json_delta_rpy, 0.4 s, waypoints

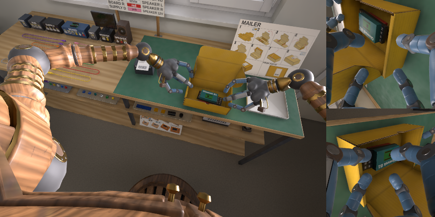R 643 -188 869, 0 71 -70, 70 50 51, 53, tips 0 -35 178, 37 0 179, 0 37 179, -36 -1 178. L 675 50 875, 9 -76 -64, -76 37 -54, 79, tips 0 50 179, 50 0 179, 0 -48 179, -49 0 179. Base. Camera 99 19 1538, 50 14 -85, 26 -97 0

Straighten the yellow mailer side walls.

{"right": {"position": {"x": -3.2, "y": 1.8, "z": -16.4}, "rotation": {"roll": 0.6, "pitch": 0.3, "yaw": 0.1}, "grip": 0.44, "thumb": {"thumb_x": 0.0, "thumb_y": -33.7, "thumb_z": 6.6}, "index": {"index_x": 0.3, "index_y": 0.0, "index_z": 0.1}, "middle": {"middle_x": 0.0, "middle_y": 0.4, "middle_z": 0.1}, "ring": {"ring_x": -30.0, "ring_y": -5.0, "ring_z": 7.0}}, "left": {"position": {"x": 4.8, "y": -28.5, "z": 10.9}, "rotation": {"roll": -0.2, "pitch": 0.1, "yaw": 9.9}, "grip": 0.42, "thumb": {"thumb_x": 0.0, "thumb_y": 0.2, "thumb_z": 0.1}, "index": {"index_x": 0.3, "index_y": 0.0, "index_z": 0.1}, "middle": {"middle_x": 2.0, "middle_y": -2.8, "middle_z": 1.0}, "ring": {"ring_x": 0.2, "ring_y": -0.2, "ring_z": 0.1}}, "base": {"forward": -0.1, "left": 0.4, "turn_left": 0.1}}
